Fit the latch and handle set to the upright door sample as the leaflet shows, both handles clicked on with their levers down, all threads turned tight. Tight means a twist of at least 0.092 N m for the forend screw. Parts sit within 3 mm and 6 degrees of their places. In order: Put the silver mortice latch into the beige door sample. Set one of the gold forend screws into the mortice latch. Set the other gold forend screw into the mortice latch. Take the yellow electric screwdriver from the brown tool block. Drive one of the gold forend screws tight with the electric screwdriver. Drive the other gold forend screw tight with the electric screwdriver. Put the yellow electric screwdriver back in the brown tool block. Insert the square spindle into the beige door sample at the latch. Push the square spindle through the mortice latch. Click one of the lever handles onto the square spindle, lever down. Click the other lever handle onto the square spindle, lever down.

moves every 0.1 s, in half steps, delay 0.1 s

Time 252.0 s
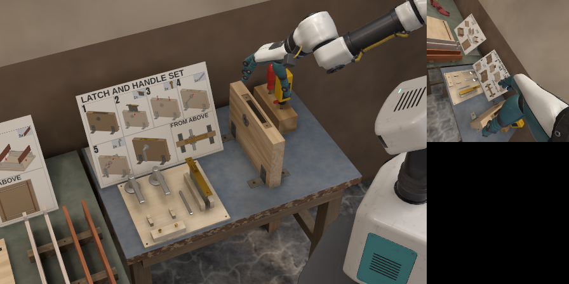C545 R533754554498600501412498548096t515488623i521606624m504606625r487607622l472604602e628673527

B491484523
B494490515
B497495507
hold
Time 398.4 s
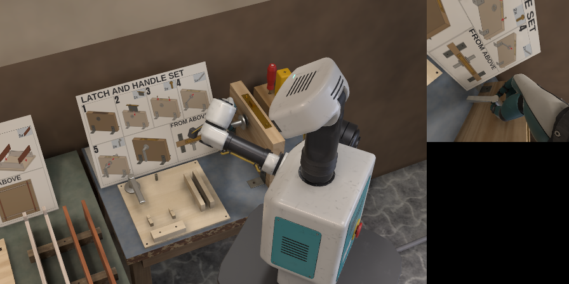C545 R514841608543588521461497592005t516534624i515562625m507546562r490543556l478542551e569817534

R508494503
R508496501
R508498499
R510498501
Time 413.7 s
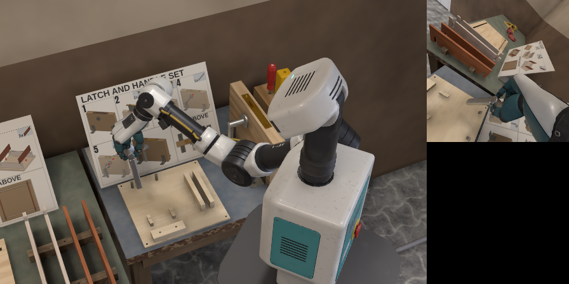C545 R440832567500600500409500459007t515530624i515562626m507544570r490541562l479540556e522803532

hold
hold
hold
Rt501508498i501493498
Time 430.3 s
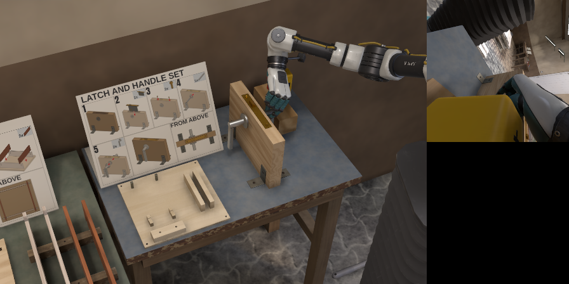C545 R546840623460588476541494409007t517531624i516562626m507544565r490542557l478541552e621788619

Rt498504499r500499502l500499502
Ri500494498m500500502r500500502
Rm500500502
Rt498509498i501491497m500500502r500500501l501500501
R500494496t499521493i503479492
R500496496t502535484i507466482m500500499r500500499l501500500
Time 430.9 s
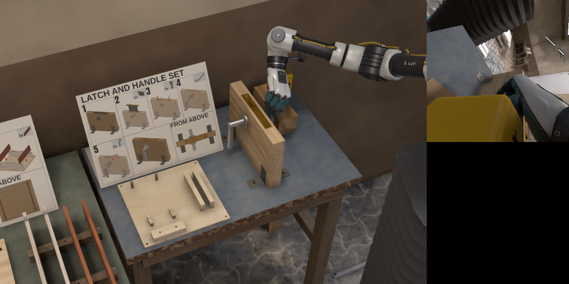C545 R546840623460588476541494409006t517532625i516561626m506544568r490541560l479540555e621788619

Rt503541478i508460476m500500497r500501498l500501498
R498494496r500501497
R494494494i509460476m500500497l500501498
R491492493m500501498r500501498l500501498
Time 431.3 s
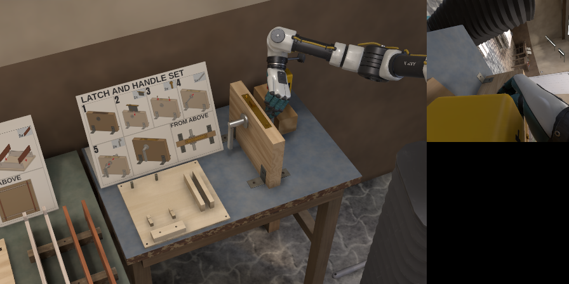C545 R545840623460588476541494409004t517534624i516561626m506544565r490542558l478541553e620788619

R489492491t503539479m500501498
R485494489
R481494487
R477492486
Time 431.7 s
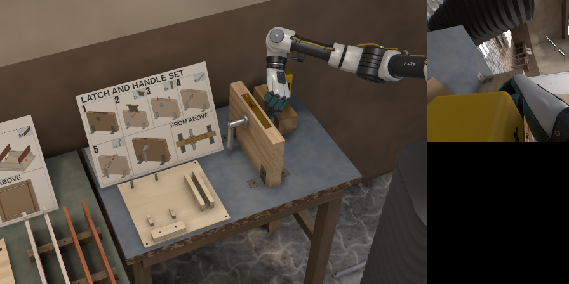C545 R545840623460589476541494409004t518534624i516561626m506545563r490543557l478542551e619788617

R475494484
R471494482
R469492482
R500496496500500500500 B500500500
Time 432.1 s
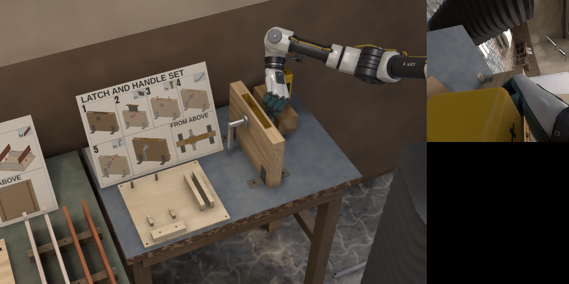C545 R544840623461589477542494409003t520535623i517562626m506545563r490543557l478542551e616788616

R502496494498500502500
Rt503538479r499500499
R495494492
R495494492500502502500
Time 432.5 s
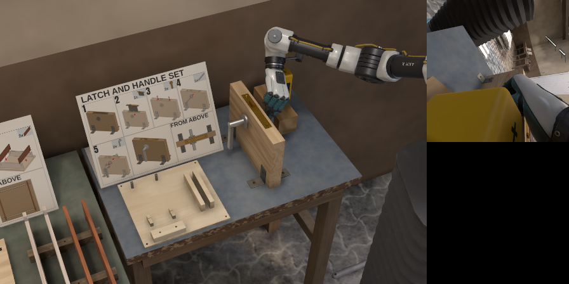C545 R545840623461589476542494409003t518535624i516562626m506545563r490543556l478542551e618788617

hold
hold
R497492492498500502500
R504492494498500504500
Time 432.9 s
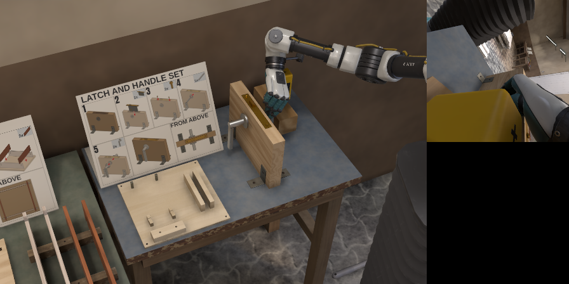C545 R545840623461589477542494409004t518534624i516561626m506545563r489543556l478542551e619788618

R510492497
R510492497
hold
hold
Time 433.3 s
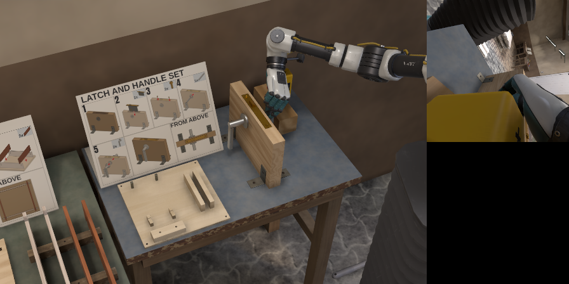C545 R545840623459588476542495409004t517534624i515561626m506545563r489543556l478542551e621788619

hold
R508492497
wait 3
R504494498
hold
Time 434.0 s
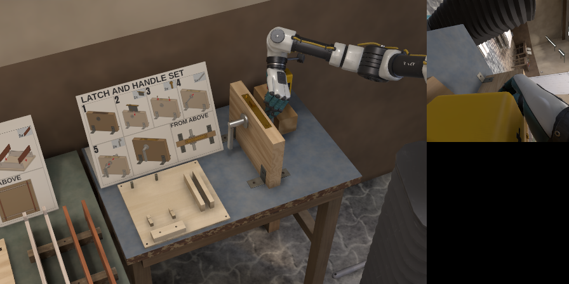C545 R545840623459588476542495409004t517534624i515561626m506545563r489543556l478542551e621788619

R506494496
hold
R504496498
hold
hold
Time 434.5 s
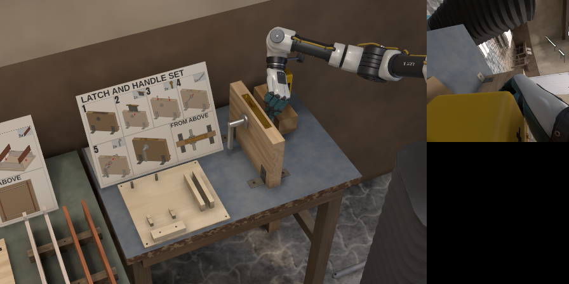C545 R545841623459588476542495409004t517535624i515561626m506545563r489543556l478542551e620788618

hold
Rt505539478i509459476
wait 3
Rt505538480i508461478
Rt502519493i503479492
Rt500499500i500501500
Rt500498500i500502500
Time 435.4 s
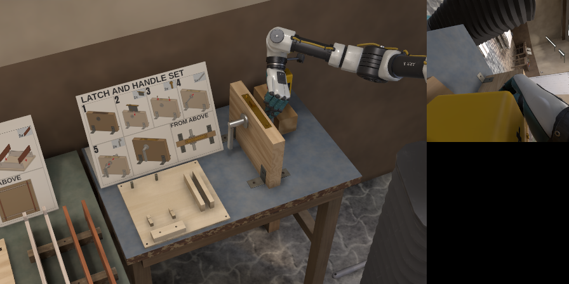C545 R545840623459588476542495409005t517533624i515562626m506545563r489543556l478542551e620788618

Rt500497500i500504500
R502496498t500491500i500509500m500500502r500499502l500499502
Rt499490500m500497504r501497504
Rt499494500i500504499m500499507r500498506l501498505
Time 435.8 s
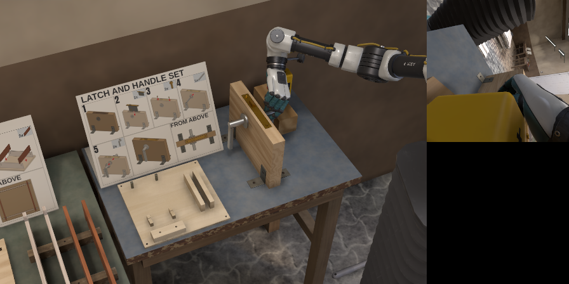C545 R545840623460588476542495409018t517525624i515571626m506544565r490541558l478541553e620788618

Rt499498500m500500506r500499504l500499504
Ri500499500m500501506l500500503
Rt499501500r500500502l500500502
hold
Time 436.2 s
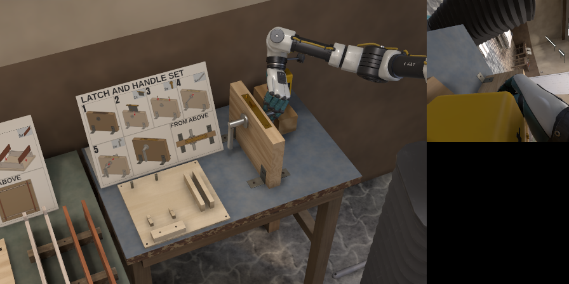C545 R545840623459588476542495409019t516523624i515571626m507543573r490540563l478540557e620788618

Rm500500501r500500502l501500501
Rr500500502l501500501
Rr500500502
hold
R504496498l500499501
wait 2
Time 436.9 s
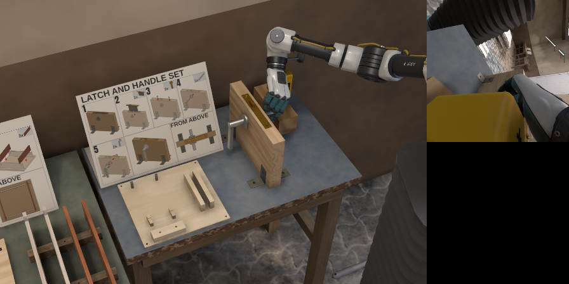C545 R545840623459588476542495409019t515523624i515571626m507543574r490540566l478539559e620788618

R504492498t500498501i500501500
R506474498t500486501i500513500
R506454498500500498500t500486500i500513500
R506434498
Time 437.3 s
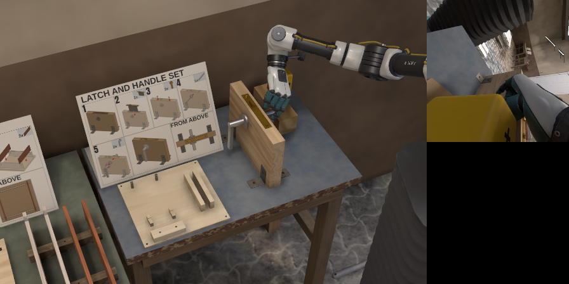C545 R546836623460589476542494409034t515513625i515581626m507543574r490540566l478539559e622786620

R508424499500500498500
R521426506
R533436512500500498500
R533452512
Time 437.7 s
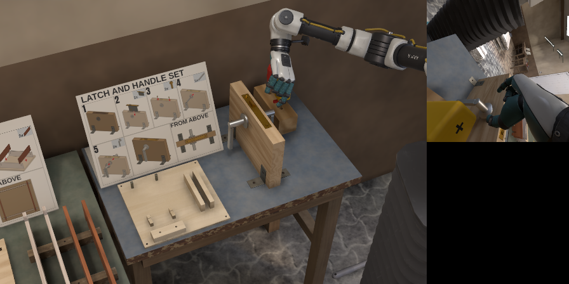C545 R549821625461589477541494409039t515509624i515584626m507543574r490540566l478539559e628778628

R525468508
R514484503
hold
hold
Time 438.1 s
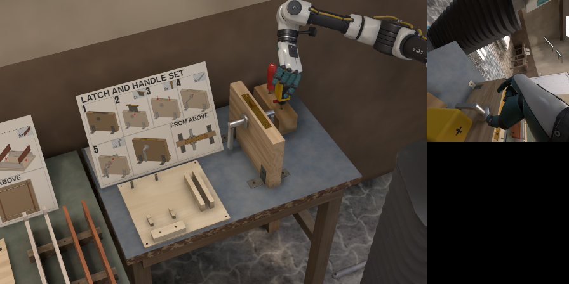C545 R553817626461589476541494409039t515509624i515584626m507543574r490540566l478539559e632773631

hold
hold
hold
hold
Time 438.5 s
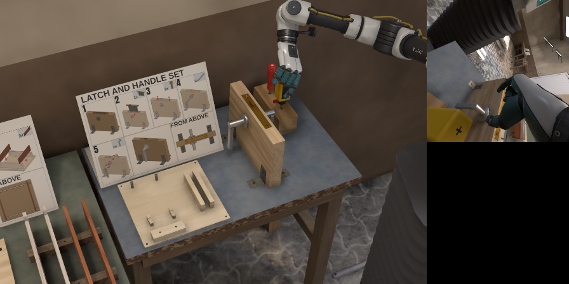C545 R553817626461589476541494409039t515509624i515584626m507543574r490540566l478539559e632773631

hold
hold
hold
hold
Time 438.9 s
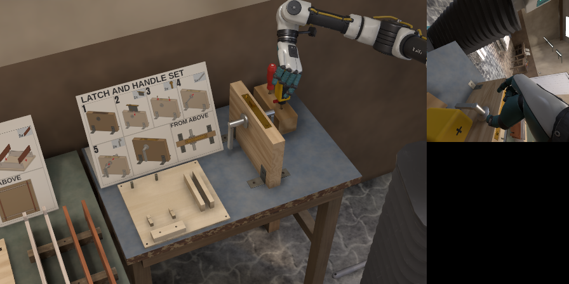C545 R553817626461589476541494409039t515509624i515584626m507543574r490540566l478539559e632773631

hold
hold
hold
hold
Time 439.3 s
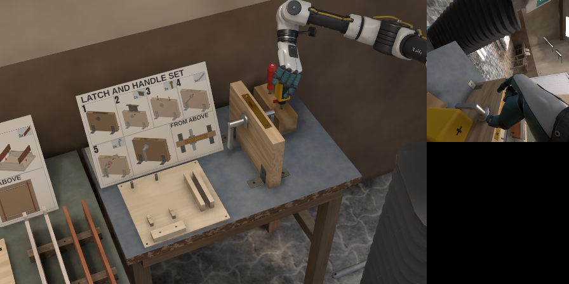C545 R553817626461589476541494409039t515509624i515584626m507543574r490540566l478539559e632773631

done
